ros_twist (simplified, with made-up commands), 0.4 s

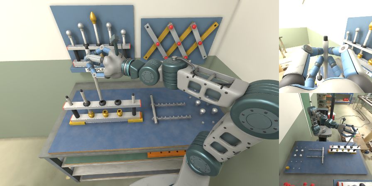R 497 322 432, 48 87 -7, 60 -38 -70, 20, tips 0 -19 157, 20 0 157, 0 20 157, -19 0 157. Base. Head -4 43. Camera 23 158 683, 73 -5 -68, -6 -100 0

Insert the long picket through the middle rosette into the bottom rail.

twist: {linear: {x: 0.000, y: 0.002, z: -0.028}, angular: {x: 0.00, y: 0.00, z: 0.00}}
gripper: {position: 0.005}
thumb: {thumb_x: 0.000, thumb_y: 0.000, thumb_z: 0.000}
index: {index_x: 0.000, index_y: 0.000, index_z: 0.000}
middle: {middle_x: 0.002, middle_y: 0.000, middle_z: 0.000}
ring: {ring_x: 0.000, ring_y: 0.000, ring_z: 0.000}
cmd_vel: {linear: {x: 0.000, y: 0.000}, angular: {z: 0.000}}
head: {pan: 0.00, tilt: 0.00}
